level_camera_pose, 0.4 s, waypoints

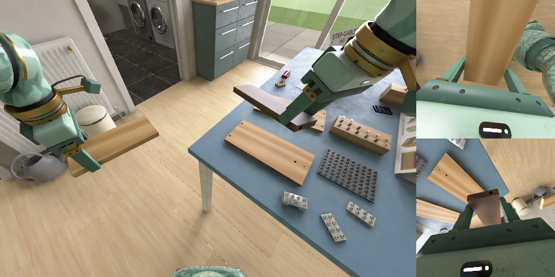R 180 209 237, -24 95 19, -90 -14 -42, 59. L -280 300 209, 0 100 1, 62 1 -79, 85. Base. Head 0 50. Camera 482, 0 77 64, 100 0 0
R545552309476595519410486458059 L430575302500600501562501421085 B500500500 E500500

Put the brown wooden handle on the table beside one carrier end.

R536557307485598511401485502049 L430575302500600501562501421075
